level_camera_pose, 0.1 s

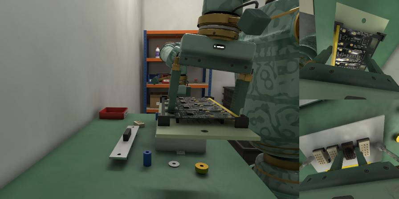R 103 181 675, 1 100 1, 7 -1 100, 37. L 92 75 319, -14 99 1, -99 -14 7, 96. Base. Camera 249, 0 17 99, 100 0 0
R526545419501600501507499600037 L523519330486599501401486507096 B500500500

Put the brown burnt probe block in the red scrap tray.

R526546419501600500507500600037 L523519330486599501401486507086
